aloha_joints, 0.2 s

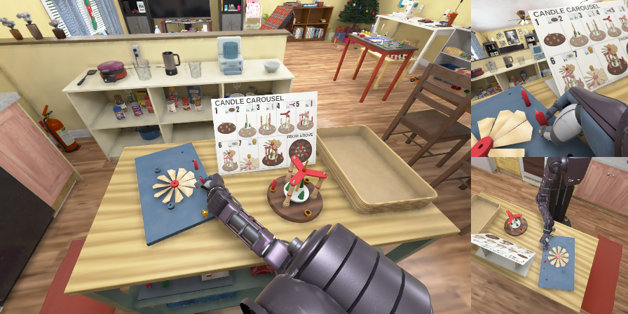R joints 1 18 -3 100 -21 -50 111, 535 -291 49, 77 22 -60, 28 -96 0, 3, tips 12 26 104, 15 46 106, 5 37 54, -8 33 49, -18 33 44. Torso joints 775. Base. Head -43 44. Camera 110 -59 640, 52 -49 -70, -69 -73 0
[0.020, 0.317, -0.058, 1.739, -0.366, -0.870, 1.936, 0.04, 0.012, 0.026, 0.104, 0.015, 0.046, 0.106, 0.005, 0.037, 0.054, -0.008, 0.033, 0.049, -0.018, 0.033, 0.044, 0.775, 0.000, 0.000, 0.000, -0.756, 0.769]

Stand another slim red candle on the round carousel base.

[0.023, 0.326, -0.055, 1.770, -0.347, -0.901, 1.919, 0.00, 0.014, 0.039, 0.100, 0.016, 0.032, 0.100, 0.005, 0.038, 0.053, -0.008, 0.034, 0.048, -0.018, 0.034, 0.044, 0.775, 0.000, 0.000, 0.000, -0.756, 0.769]
